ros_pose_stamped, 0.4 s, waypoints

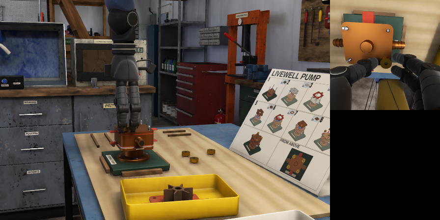R 528 -10 135, 1 0 -100, -18 -98 0, 27, tips 0 -26 177, 15 24 178, -15 24 178. Base. Camera 152 -927 331, 47 87 -16, 88 -47 1
pose: {position: {x: 0.5282, y: -0.0105, z: 0.1350}, orientation: {x: 0.996, y: -0.091, z: 0.004, w: 0.001}}
gripper: {position: 0.0273}
thumb: {thumb_x: 0.0000, thumb_y: -0.0257, thumb_z: 0.1765}
index: {index_x: 0.0152, index_y: 0.0241, index_z: 0.1776}
middle: {middle_x: -0.0152, middle_y: 0.0240, middle_z: 0.1781}
base: {forward: 0.0000, left: 0.0000, turn_left: 0.000}

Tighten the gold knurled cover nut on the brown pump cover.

pose: {position: {x: 0.5264, y: -0.0109, z: 0.1353}, orientation: {x: 0.956, y: 0.292, z: 0.002, w: 0.001}}
gripper: {position: 0.0277}
thumb: {thumb_x: 0.0000, thumb_y: -0.0254, thumb_z: 0.1765}
index: {index_x: 0.0152, index_y: 0.0233, index_z: 0.1775}
middle: {middle_x: -0.0152, middle_y: 0.0248, middle_z: 0.1780}
base: {forward: -0.0001, left: 0.0000, turn_left: 0.000}
